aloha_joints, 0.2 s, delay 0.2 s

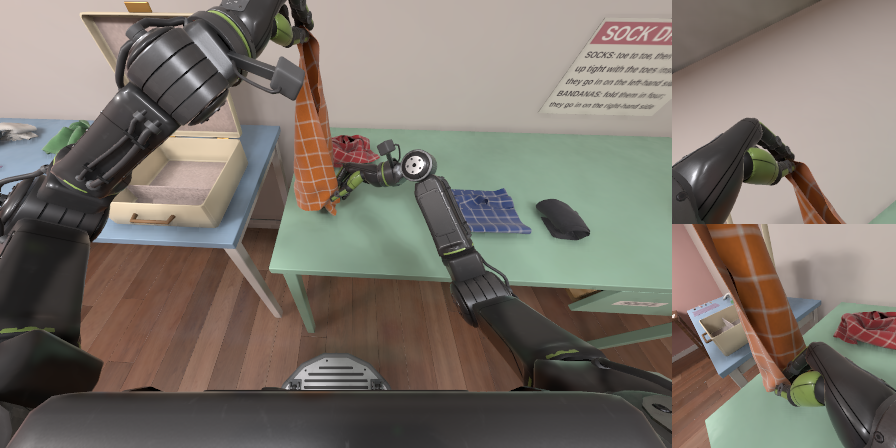R joints 39 13 -22 88 68 -75 22, 523 8 298, -33 69 -64, 90 43 0, 0, tips 14 42 125, 21 51 126, 5 50 125, -12 46 122, -28 49 110. L joints 79 36 -51 122 16 -62 59, 542 52 635, 82 -34 -46, -43 18 -89, 0, tips 16 -40 125, 22 -53 126, 7 -47 125, -13 -47 121, -28 -49 110. Torso joints 396. Base. Head 0 52. Camera 98 0 720, 61 0 -79, 0 -100 0
[1.379, 0.636, -0.899, 2.134, 0.282, -1.085, 1.027, 0.00, 0.016, -0.040, 0.125, 0.022, -0.053, 0.126, 0.007, -0.047, 0.125, -0.013, -0.047, 0.121, -0.028, -0.049, 0.110, 0.681, 0.223, -0.390, 1.530, 1.179, -1.300, 0.380, 0.00, 0.014, 0.042, 0.125, 0.021, 0.051, 0.126, 0.005, 0.050, 0.125, -0.012, 0.046, 0.122, -0.028, 0.049, 0.110, 0.396, 0.000, 0.000, 0.000, 0.000, 0.907]

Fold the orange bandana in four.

[1.379, 0.632, -0.895, 2.126, 0.282, -1.087, 1.032, 0.00, 0.020, -0.076, 0.106, 0.019, -0.029, 0.115, 0.005, -0.039, 0.120, -0.013, -0.048, 0.122, -0.028, -0.050, 0.110, 0.678, 0.224, -0.388, 1.541, 1.180, -1.303, 0.388, 0.00, 0.019, 0.079, 0.106, 0.019, 0.030, 0.116, 0.005, 0.041, 0.120, -0.012, 0.047, 0.122, -0.028, 0.049, 0.110, 0.396, 0.000, 0.000, 0.000, 0.000, 0.907]
